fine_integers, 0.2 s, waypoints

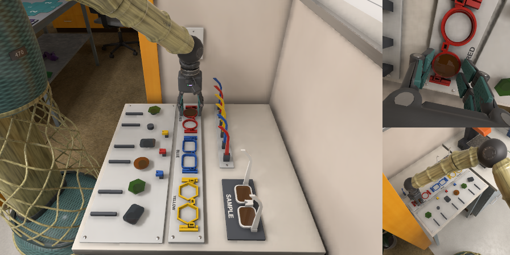R 718 187 31, 0 1 -100, -95 -31 0, 55. Base. Camera 990 -554 592, -26 72 -64, 94 34 0
71843,18730,3052,-25422,18355,16,5467,0,0,0

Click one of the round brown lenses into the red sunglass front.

71832,18730,3885,-25521,18223,14,3467,7,0,0
